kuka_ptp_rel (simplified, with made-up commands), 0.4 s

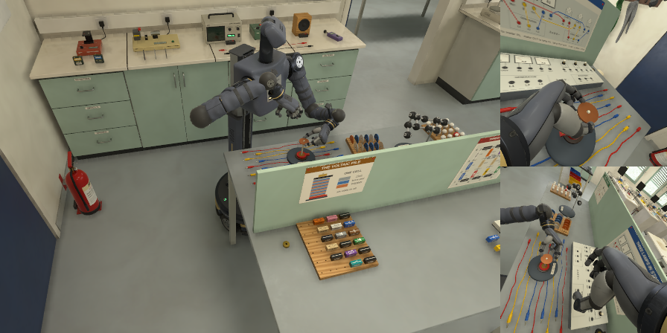R joints 133 76 -93 132 -67 76 -150, 358 -210 349, -6 9 -99, 84 54 0, 40, tips 15 9 116, 15 85 117, 7 43 74, -10 40 66, -22 39 60. L joints 24 13 -26 108 80 -82 22, 389 -52 129, -63 -58 -51, -68 74 0, 28, tips 14 -17 124, 15 -75 125, 6 -44 64, -10 -41 58, -22 -41 52. Torso joints 711. Base. Camera 1007 -1283 1238, -45 56 -70, 76 65 3

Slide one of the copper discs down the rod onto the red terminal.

L: PTP_REL {A1 -1.85, A2 0.24, A3 -0.44, A4 -1.82, A5 -0.26, A6 1.27, A7 -3.42}
L: GRIP(16.9)
